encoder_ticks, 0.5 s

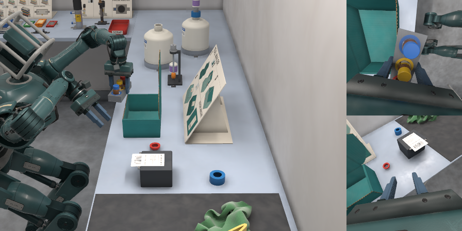R joints 139 53 -100 136 -97 103 100, 393 -240 146, 69 -33 -65, -43 -90 0, 42. L joints 125 14 -95 78 -56 100 -38, 434 24 146, -1 0 -100, -97 23 1, 55. Torso joints 120. Base. Camera 609 -1720 978, 2 88 -48, 100 -3 0
3627,2650,912,3596,940,3216,3188,42,3474,2207,963,2939,1407,3190,1620,55,120,0,0,2048

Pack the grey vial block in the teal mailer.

3627,2650,912,3597,940,3216,3189,42,3414,2024,898,2577,1372,3211,1562,45,121,0,0,2048
